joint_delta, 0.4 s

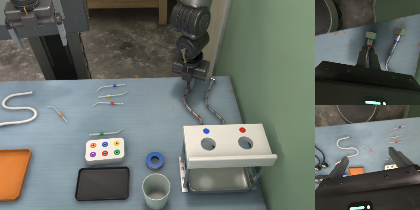R joints 131 -6 -88 114 -68 36 -142, 312 58 228, 0 0 -100, 0 100 0, 110. L joints -39 126 10 121 -54 9 107, 361 494 25, -12 7 -99, 53 85 0, 9. Torso joints 599. Camera 1006 260 741, -62 12 -77, 18 98 0

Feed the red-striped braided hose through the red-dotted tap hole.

R500500500500500500501500 L599499490512475522464491
